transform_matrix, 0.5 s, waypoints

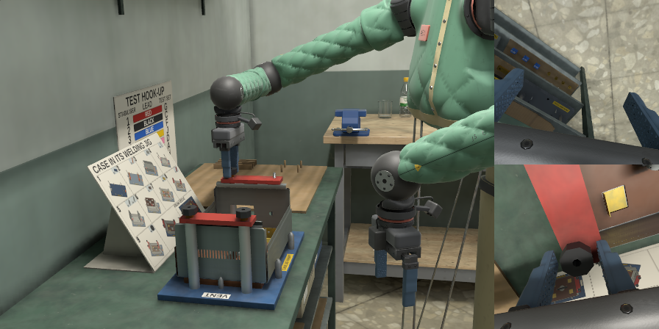R 670 -101 199, 0 0 -100, 51 86 0, 44. L 454 456 102, 0 0 -100, 0 100 0, 110. Base. Camera 871 1358 583, -16 -96 -24, -98 18 -4
right matrix: -0.862 0.507 -0.004 0.670 0.507 0.862 -0.002 -0.101 0.003 -0.003 -1.000 0.199; gripper: 0.044
left matrix: -1.000 0.000 -0.002 0.454 0.000 1.000 0.000 0.456 0.002 0.000 -1.000 0.102; gripper: 0.110
base: 0.000 0.000 0.000

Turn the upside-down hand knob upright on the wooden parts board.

right matrix: -0.863 0.506 0.000 0.670 0.506 0.863 0.000 -0.103 0.000 0.000 -1.000 0.209
left matrix: -1.000 0.000 -0.002 0.454 0.000 1.000 0.002 0.455 0.002 0.002 -1.000 0.102
